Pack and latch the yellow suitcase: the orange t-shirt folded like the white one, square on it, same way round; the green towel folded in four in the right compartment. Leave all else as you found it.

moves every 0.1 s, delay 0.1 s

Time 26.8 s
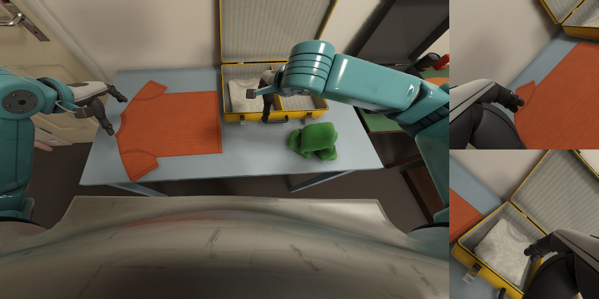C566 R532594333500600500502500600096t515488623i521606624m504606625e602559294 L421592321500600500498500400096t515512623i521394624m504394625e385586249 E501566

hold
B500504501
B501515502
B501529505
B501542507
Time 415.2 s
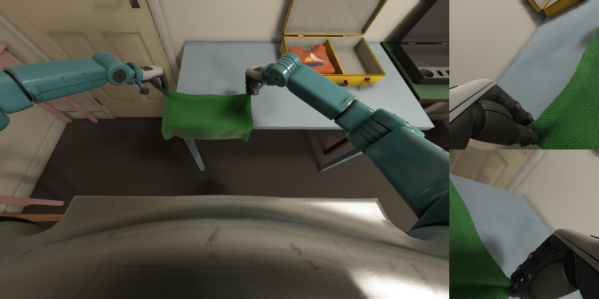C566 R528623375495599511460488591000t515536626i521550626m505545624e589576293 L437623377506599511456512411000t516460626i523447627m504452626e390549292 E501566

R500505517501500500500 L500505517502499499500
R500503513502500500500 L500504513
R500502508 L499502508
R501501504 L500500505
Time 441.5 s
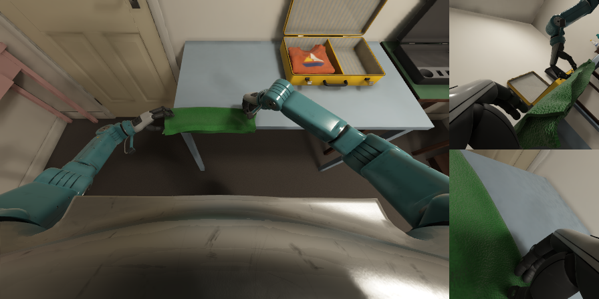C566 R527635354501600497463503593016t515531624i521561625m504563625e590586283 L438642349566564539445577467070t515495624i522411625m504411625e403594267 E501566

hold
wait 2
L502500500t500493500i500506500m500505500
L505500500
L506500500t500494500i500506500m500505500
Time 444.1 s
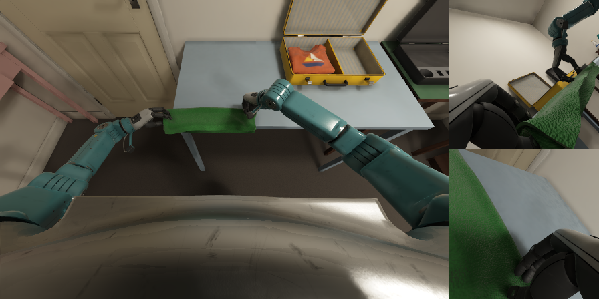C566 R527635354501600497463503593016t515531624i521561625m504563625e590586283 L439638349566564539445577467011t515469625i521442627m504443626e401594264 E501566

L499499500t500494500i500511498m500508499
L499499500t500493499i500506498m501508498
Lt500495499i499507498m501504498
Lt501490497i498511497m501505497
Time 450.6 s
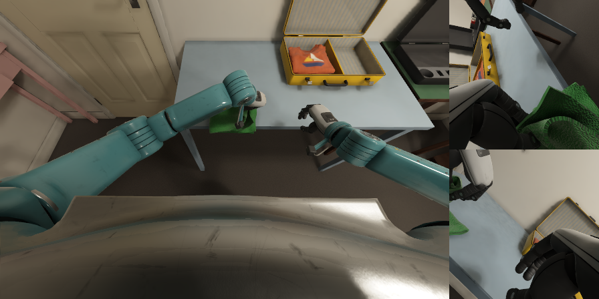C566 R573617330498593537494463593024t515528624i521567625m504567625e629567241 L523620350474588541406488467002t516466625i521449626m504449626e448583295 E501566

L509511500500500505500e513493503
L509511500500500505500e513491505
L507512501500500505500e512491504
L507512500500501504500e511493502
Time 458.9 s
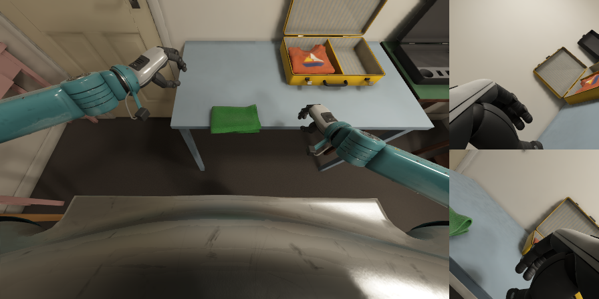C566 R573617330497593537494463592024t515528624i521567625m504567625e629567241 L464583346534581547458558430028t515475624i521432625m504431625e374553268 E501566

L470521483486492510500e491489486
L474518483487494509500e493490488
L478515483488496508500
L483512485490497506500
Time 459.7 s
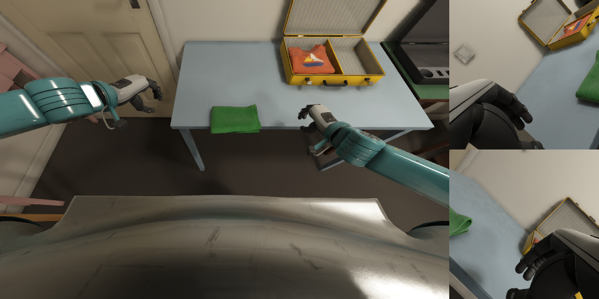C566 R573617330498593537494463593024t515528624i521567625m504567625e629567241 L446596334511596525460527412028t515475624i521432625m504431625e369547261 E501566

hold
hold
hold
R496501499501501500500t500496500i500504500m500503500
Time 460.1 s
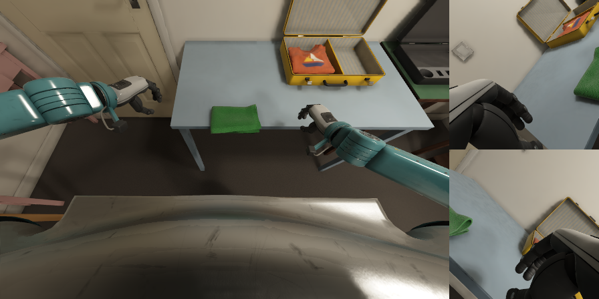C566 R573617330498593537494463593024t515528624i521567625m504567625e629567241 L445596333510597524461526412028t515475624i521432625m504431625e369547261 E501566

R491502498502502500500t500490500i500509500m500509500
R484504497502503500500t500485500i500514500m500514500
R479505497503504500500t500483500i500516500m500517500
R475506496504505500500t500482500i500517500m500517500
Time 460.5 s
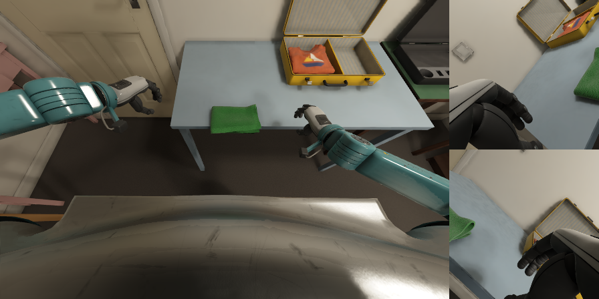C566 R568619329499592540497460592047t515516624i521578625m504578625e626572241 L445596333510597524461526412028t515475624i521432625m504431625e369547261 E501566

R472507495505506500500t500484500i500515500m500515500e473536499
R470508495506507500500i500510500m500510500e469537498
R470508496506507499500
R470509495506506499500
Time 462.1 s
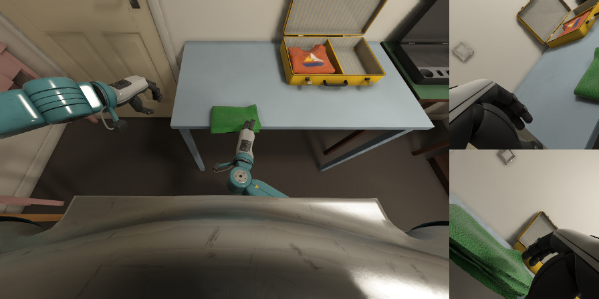C566 R522635327521574564522433570084t515497624i521596626m504596625e570610239 L445596333510597524461526412028t515475624i521432625m504431625e369547261 E501566

R481512504504504499500
R488508507502503499500
R494505508
R498502505501500500500
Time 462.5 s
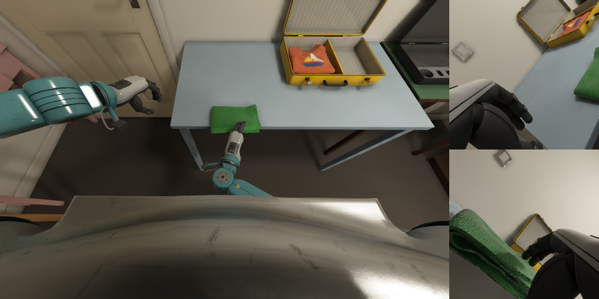C566 R515640330526570567525428565084t515497624i521596626m504596625e557610243 L445596333510597524461526412028t515475624i521432625m504431625e369547261 E501566

hold
R500500500500500500500
hold
hold
R500500502
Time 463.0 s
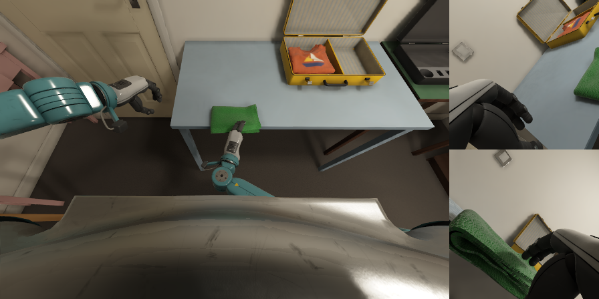C566 R514640330526569567525428565084t515497624i521596626m504596625e557610243 L445596333510597524461526412028t515475624i521432625m504431625e369547261 E501566

R500500504e501499506
R501500507
R501500509
R501500512
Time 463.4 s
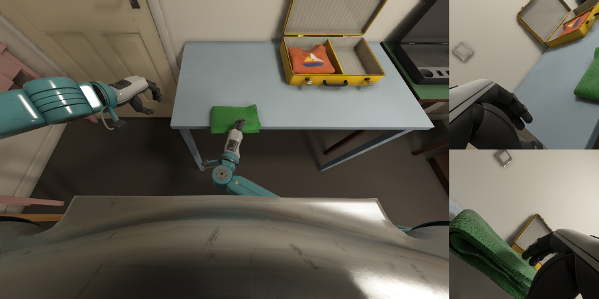C566 R515640332526569567525428565084t515497624i521596626m504596625e557610245 L445596333510597524461526412028t515475624i521432625m504431625e369547261 E501566

R500500513
R501500513
R501499513
R501500513
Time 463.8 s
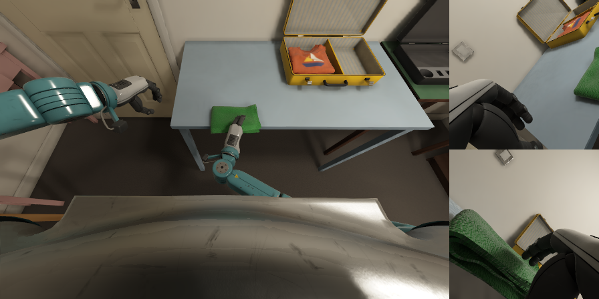C566 R515640338526569567525428565084t515497624i521596626m504596625e556610248 L445596333510597524461526412028t515475624i521432625m504431625e369547261 E501566

R501501513
R500500512
R500500511
R500499508
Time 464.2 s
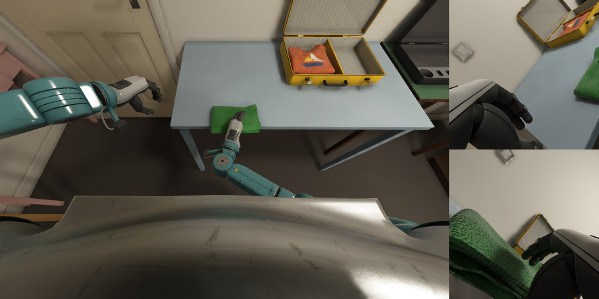C566 R515640343526569567525428565084t515497624i521596626m504596625e555609252 L445596333510597524461526412028t515475624i521432625m504431625e369547261 E501566

R501500506
hold
hold
hold
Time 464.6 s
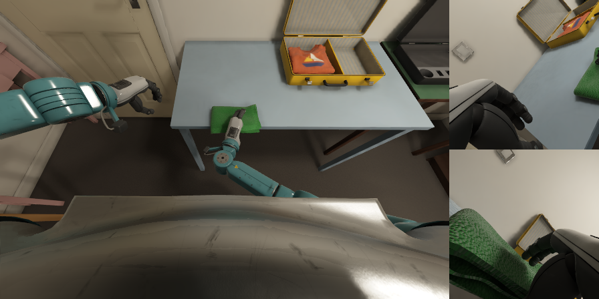C566 R515640345526569567525428565084t515497624i521596626m504596625e554608253 L445596333510597524461526412028t515475624i521432625m504431625e369547261 E501566

R500499499t500506500i500495500m500495500
R500498499
R500497498t500506500i500496500m500495500
R500497498t500506500i500496500m500495500
R499498498t500506500i500495500m500495500
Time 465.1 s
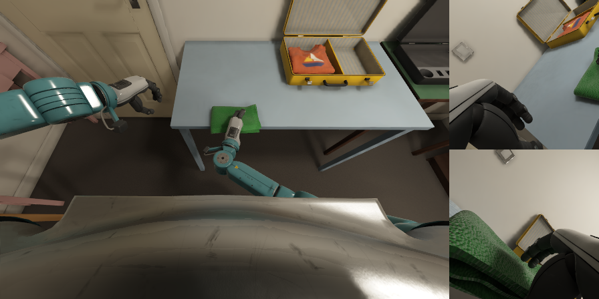C566 R515639344526569567525428565073t515504624i521591626m504591625e555609253 L445596333510597524461526412028t515475624i521432625m504431625e369547261 E501566

R499498498t500506500m500495500
R499497497t500505500i500495500m500495500
R499497497t500505500i500495500m500495500
R499497498t500504500i500495500m500495500
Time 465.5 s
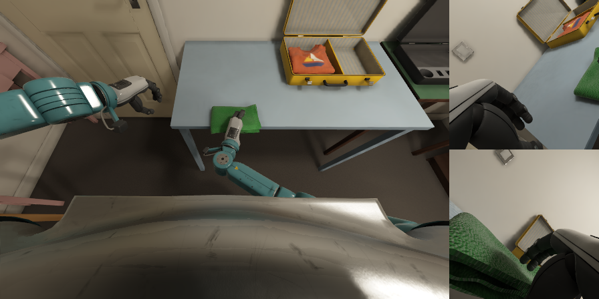C566 R515638343526569567525428565059t515510624i521585625m504584625e555609252 L445596333510597524461526412028t515475624i521432625m504431625e369547261 E501566

R499497498t500504500i500495500m500495500
R500498498t500504500i500495500m500495500
R500499497t500504500i500495500m500495500
R500499497t500504500i500495500m500495500
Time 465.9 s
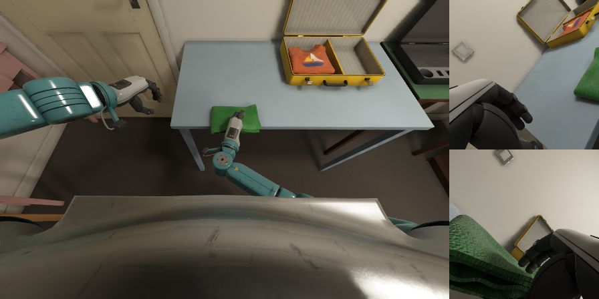C566 R515637342526569567525428565048t515515624i521579626m504578625e555609251 L445596333510597524461526412028t515475624i521432625m504431625e369547261 E501566

R499498498t500504500i500495500m500495500
R499498498i500495500m500495500
R499499498t500504500i500495500m500495500
R499499497t500504500i500495500m500495500
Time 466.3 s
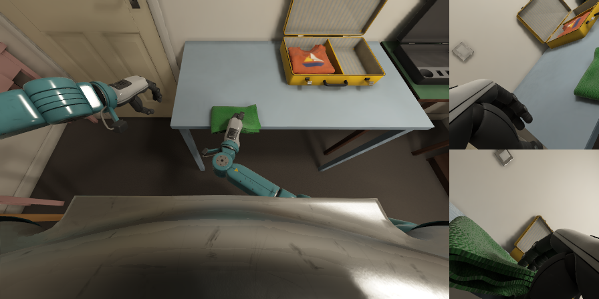C566 R515636341526569567525428565038t515519624i521573626m504572625e555609251 L445596333510597524461526412028t515475624i521432625m504431625e369547261 E501566

Rt500504500i500494500m500495500
R500499498t500504500i500494500m500495500
R500499498t500504500i500494500m500495500
R499500497t500504500i500494500m500495500
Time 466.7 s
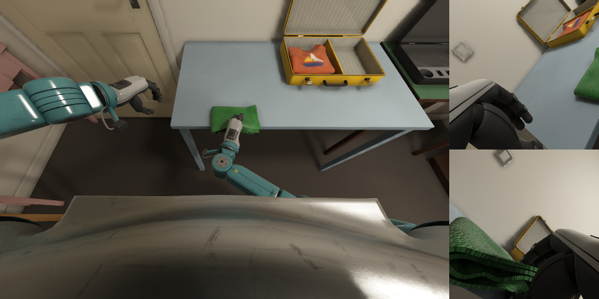C566 R514636340526569567525428565027t515524624i521566626m504566625e555609250 L445596333510597524461526412028t515475624i521432625m504431625e369547261 E501566

R499500497t500504500i500494500m500495500
Rt500505500i500494500m500495500
R499500498t500505500i500493500m500495500
R499500497t500505500i500492499m500494500
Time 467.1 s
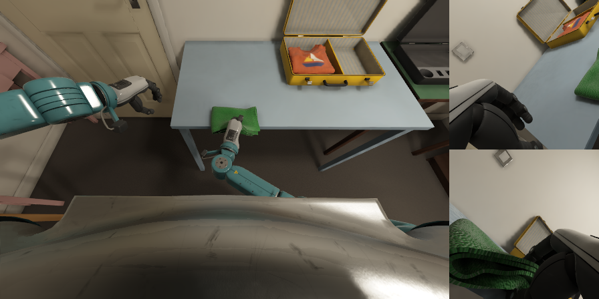C566 R514636340526569567525428565017t516528625i521560626m504560626e555609249 L445596333510597524461526412028t515475624i521432625m504431625e369547261 E501566

Rt500505500i500491499m500494500
R500501498t500506500i500491499m500493499
R500502499t499507500i499497499m500493499
Rt500503499i499498498m500492498
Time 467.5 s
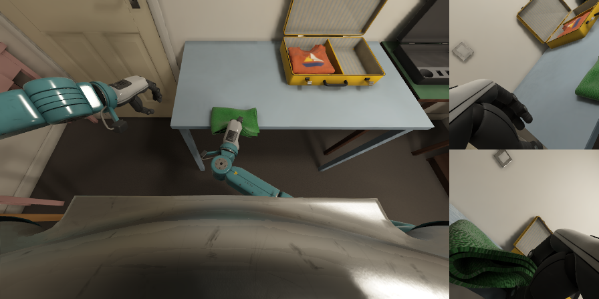C566 R514636339526569567525428564011t515529626i522555627m504556627e555609249 L445596333510597524461526412028t515475624i521432625m504431625e369547261 E501566

Rt500510498i499491497m500495498
Rt501517495i499487495m500494496
Rt502523493i499484494m501492496
Rt502523493
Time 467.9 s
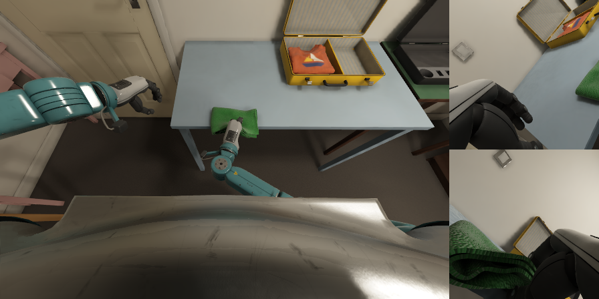C566 R514635339526569568525428564007t515530625i523551626m504553626e555609249 L445596333510597524461526412028t515475624i521432625m504431625e369547261 E501566

hold
hold
R500500501497500500500
R500496503496500500500
R500490506494500500500
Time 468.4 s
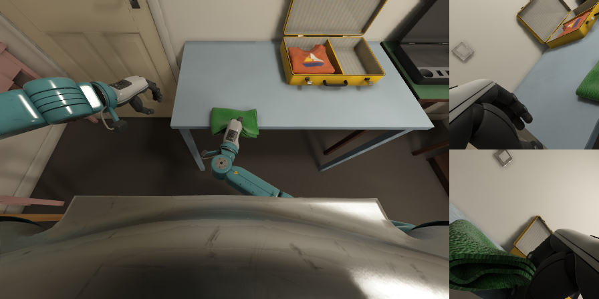C566 R514635339526570566525429566007t516530625i524551626m505553626e555609249 L445596333510597524461526412028t515475624i521432625m504431625e369547261 E501566

R500484509493500500500
R500479510492499500500
R501477511492500500500e498498511
R501476511490500500500e499496519
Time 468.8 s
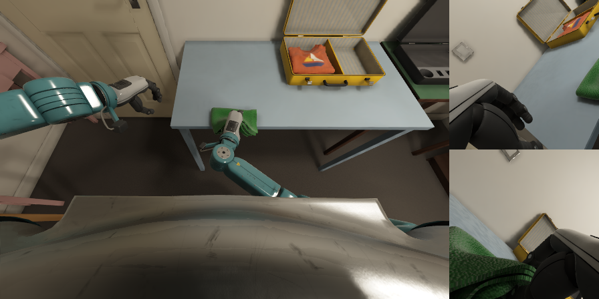C566 R514628342526577559525436573006t516530626i524550625m505552626e554609250 L445596333510597524461526412028t515475624i521432625m504431625e369547261 E501566

R501476512489500500500t501523493e499494524
R501475512489500500500e500491527
R501475511489500500500e500490529
R501475510490500500500e500488530
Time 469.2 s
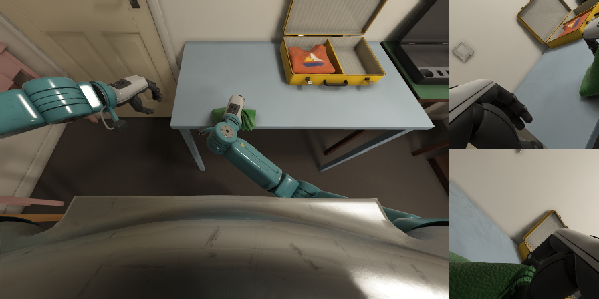C566 R515619346526585546525448582006t515529626i524549625m505552626e554607259 L445596333510597524461526412028t515475624i521432625m504431625e369547261 E501566

R501477510490499500500i496488495e501487529 L500501500
R502480507493494500500e507491520
R503485505495489499500
R504487504497487499500i498487495m500494497
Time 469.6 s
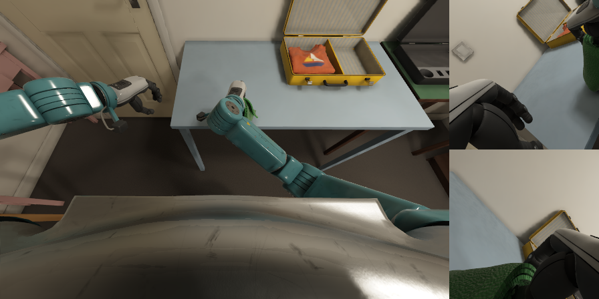C566 R515609350523590537518459589006t515529626i521550625m505552626e557602271 L445596333510597524461526412028t515475624i521432625m504431625e369547261 E501566

R505487504497486499500
R506488504497486499500
R507488504497486499500
R507487504497485499500e526492511
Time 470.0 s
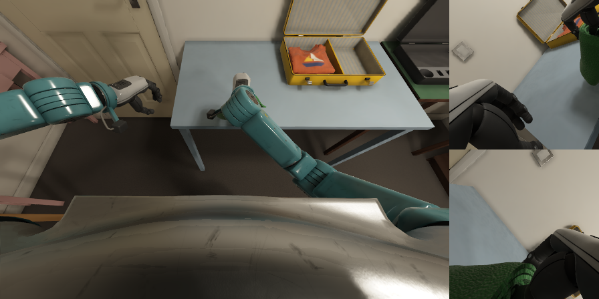C566 R517605351518591537502462593006t516529626i523550626m505552626e562601273 L445596333510597524460526412028t515475624i521432625m504431625e369547261 E501566

R507487503497485500500e527490512
R508488503497486500500e524490509
R508488503497486499500
R508488502498486499500
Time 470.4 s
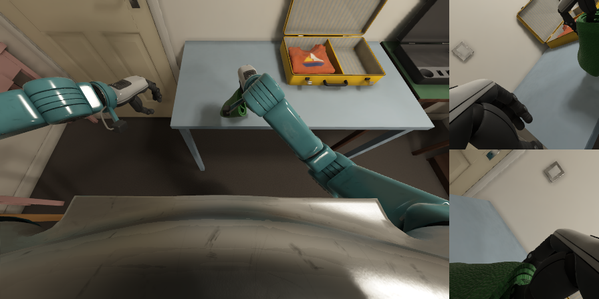C566 R520600352511593536482466592006t517529626i523550626m505552626e572598276 L445596333510597524461526412028t515475624i521432625m504431625e369547261 E501566

R508490502498486499500
R507491501498486499500
R507491501498486499500
R506492500498485500500
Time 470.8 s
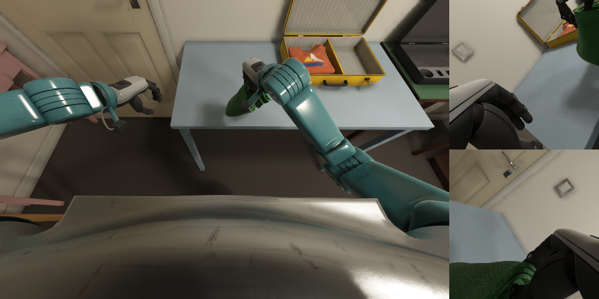C566 R523595353505593535463469588006t517529626i523550626m505551626e580594278 L445596333510597524461526412028t515475624i521432625m504431625e369547261 E501566

R506493500499485500500
R507494500499486499500
R507494500499486499500
R506495500500485500500
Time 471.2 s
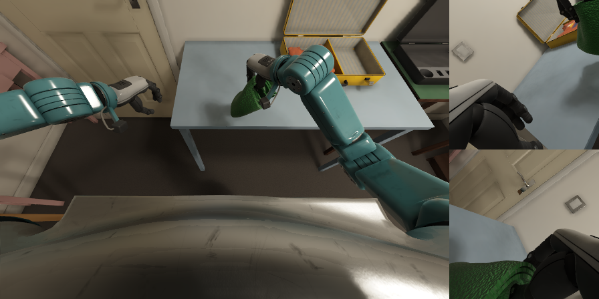C566 R525593353499594534445471579006t518529626i523550626m505551626e588590279 L445596333510597524461526412028t515475624i521432625m504431625e369547261 E501566

R506495500500485500500
R506495499499485499500
R507495500499486499500
R507495500500486500500
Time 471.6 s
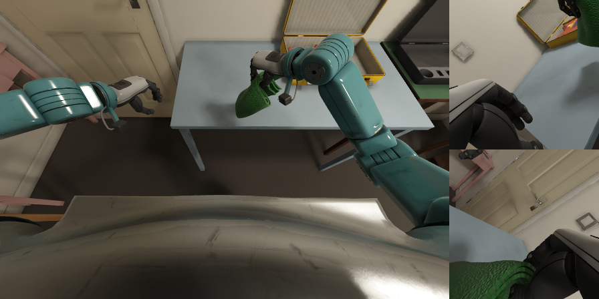C566 R527591353493594533429472565006t518529626i523550626m505551625e595586280 L445596333510597524461526412028t515475624i521432625m504431625e369547261 E501566

R507495500500485500500
R506496500499485500500
R506496500499486500500
R506497499500486499500
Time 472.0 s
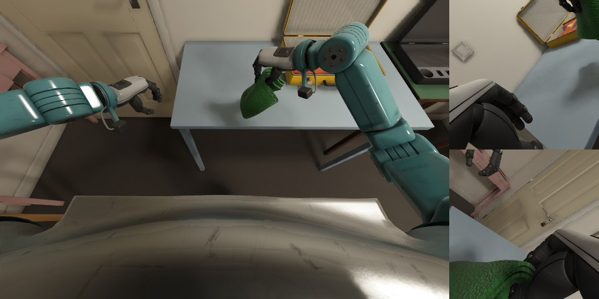C566 R530589353486594530418473549006t518529626i523550626m505551625e600581281 L445596333510597524461526412028t515475624i521432625m504431625e369547261 E501566

R507496500500485499500
R507496500500486500500
R505497500500489500500
R504499500500492500500
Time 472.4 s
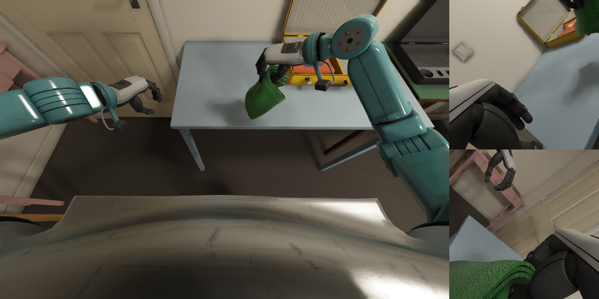C566 R533587352481594527409473531006t519529626i523550626m505551625e603577282 L445596333510597524461526412028t515475624i521432625m504431625e369547261 E501566

R503499500499494499500
R501500500499496499500
hold
R500500499
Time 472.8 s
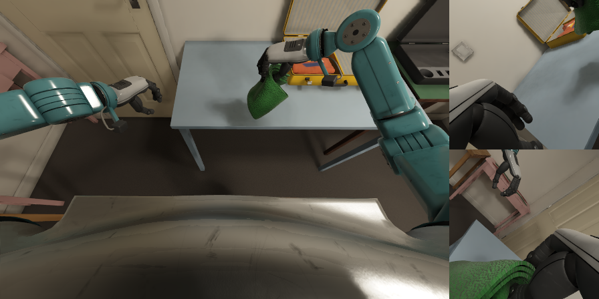C566 R533587352480595525407474525006t519529626i523550626m505551625e603576283 L445596333510597524461526412028t515475624i521432625m504431625e369547261 E501566

hold
hold
hold
hold
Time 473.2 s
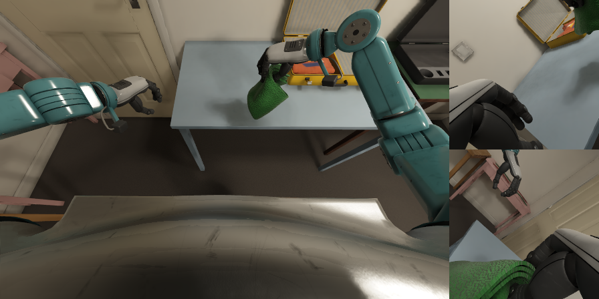C566 R533587352480595525407474525006t519529626i523550626m505551625e603576283 L445596333510597524461526412028t515475624i521432625m504431625e369547261 E501566

hold
hold
hold
hold
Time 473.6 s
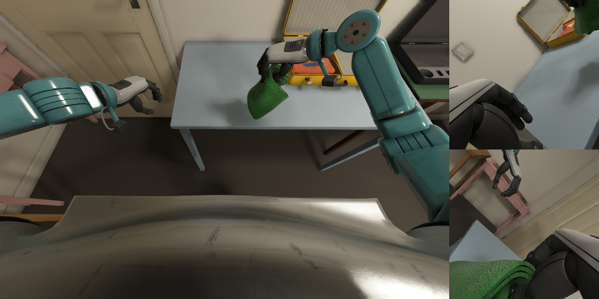C566 R533587352480595525407474525006t519529626i523550626m505551625e603576283 L445596333510597524461526412028t515475624i521432625m504431625e369547261 E501566

hold
hold
hold
hold
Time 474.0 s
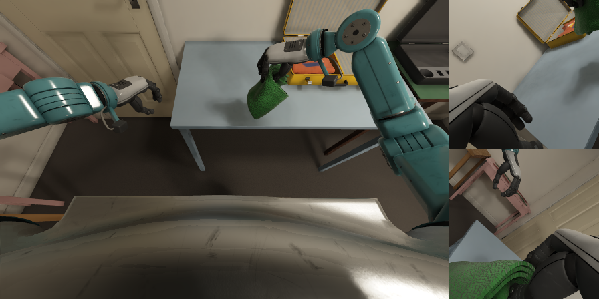C566 R533587352480595525407474525006t519529626i523550626m505551625e603576283 L445596333510597524461526412028t515475624i521432625m504431625e369547261 E501566

hold
hold
hold
hold
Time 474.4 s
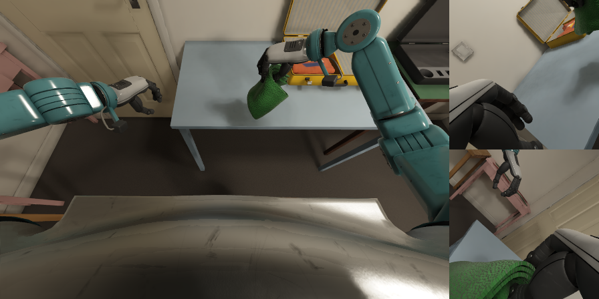C566 R533587352480595525407474525006t519529626i523550626m505551625e603576283 L445596333510597524461526412028t515475624i521432625m504431625e369547261 E501566

hold
hold
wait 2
B501499500
B503495500
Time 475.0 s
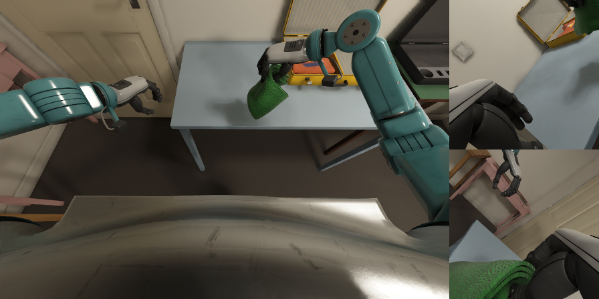C566 R533587352480595525407474525006t519529626i523550626m505551625e603576283 L445596333510597524461526412028t515475624i521432625m504431625e369547261 E501566

B506489500
B509482500
B512475500
B515468500
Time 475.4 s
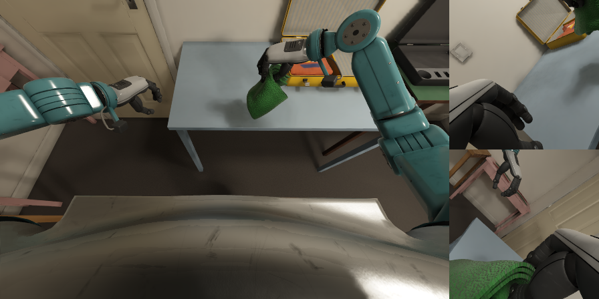C566 R533587352480595525407474525006t519529626i523550626m505551625e604576284 L445596333511597524461526412028t515475624i521432625m504431625e371547262 E501566

B518462500
B521456500
B524451500
B526447500
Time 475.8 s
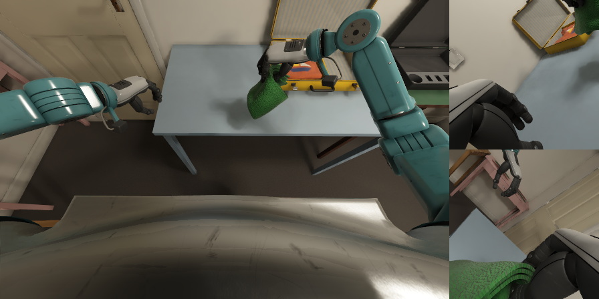C566 R533587352480595525407474525006t519529626i523550626m505551625e603576283 L445596333510597524461526412028t515475624i521432625m504431625e370547261 E501566

B528444500
B529441500
B530439501
B531437501
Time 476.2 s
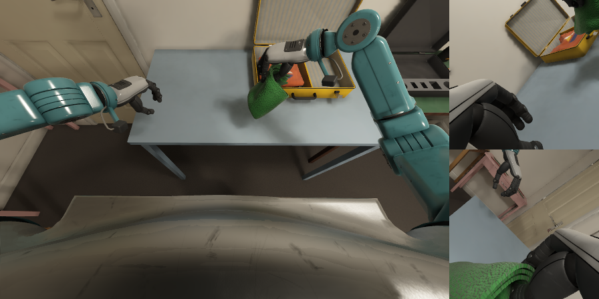C566 R533587352480595525407474525006t519529626i523550626m505551625e603576283 L445596333510597524461526412028t515475624i521432625m504431625e369547261 E501566

B531436500
B531436500
R500500500 B530437500
B530439500
